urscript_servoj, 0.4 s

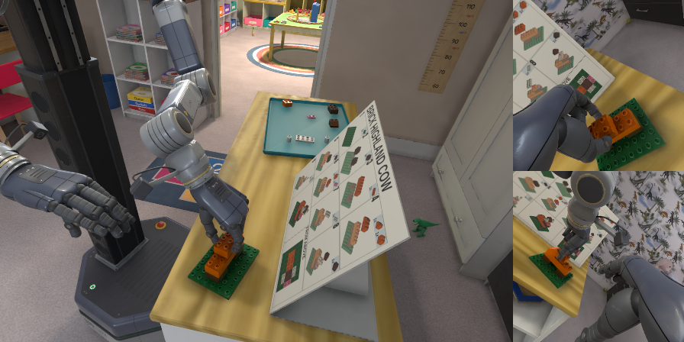R joints 107 87 -147 125 -76 -22 130, 345 -278 927, 43 8 -90, 85 30 44, 96, tips 15 -12 123, 21 106 124, 4 106 125, -13 107 122, -28 104 102. L joints -32 40 -32 60 -14 -77 62, 506 -146 849, 3 2 -100, -100 -1 -3, 14, tips 16 -28 124, 16 -69 125, 6 -45 63, -10 -43 56, -22 -42 51. Torso joints 628. Base. Camera 717 -455 1311, -35 71 -61, 88 48 6
servoj([1.8678, 1.5200, -2.5592, 2.1870, -1.3226, -0.3815, 2.2617]) # right
rq_move(0) # right
set_thumb([0.015, -0.012, 0.123]) # right
set_index([0.021, 0.106, 0.124]) # right
set_middle([0.004, 0.106, 0.125]) # right
set_ring([-0.013, 0.107, 0.122]) # right
set_little([-0.028, 0.104, 0.102]) # right
servoj([-0.5542, 0.7048, -0.5644, 1.0386, -0.2445, -1.3403, 1.0889]) # left
rq_move(218) # left
set_thumb([0.016, -0.028, 0.124]) # left
set_index([0.016, -0.069, 0.125]) # left
set_middle([0.006, -0.045, 0.063]) # left
set_ring([-0.010, -0.043, 0.056]) # left
set_little([-0.022, -0.042, 0.051]) # left
set_torso([0.628])
set_base([0.000, 0.000, 0.0000])

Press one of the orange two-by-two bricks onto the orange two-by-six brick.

servoj([1.8631, 1.5197, -2.5562, 2.1844, -1.3159, -0.3805, 2.2604]) # right
servoj([-0.5597, 0.6986, -0.5657, 0.9997, -0.2497, -1.3026, 1.1067]) # left
rq_move(255) # left
set_thumb([0.020, -0.059, 0.112]) # left
set_index([0.020, -0.038, 0.113]) # left
set_little([-0.021, -0.041, 0.052]) # left
set_base([0.000, 0.000, -0.0001])
